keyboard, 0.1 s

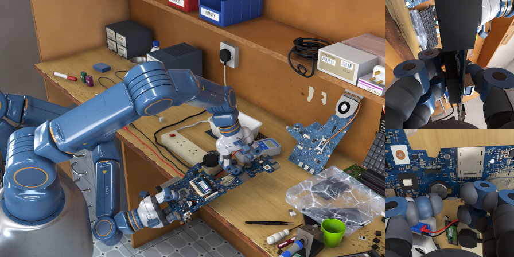R 121 880 1312, 30 95 4, -89 29 -34, 16, tips 0 -19 105, 15 20 107, -15 20 107. L -62 958 1237, 93 -32 19, -29 -94 -18, 7, tips 0 19 115, 16 -12 120, -16 -10 119. Camera 1800, -1 50 86, 100 2 0

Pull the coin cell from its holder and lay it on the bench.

R> d1 r1 x16 thumb 0 1 -1 index 0 -1 0 L> x7
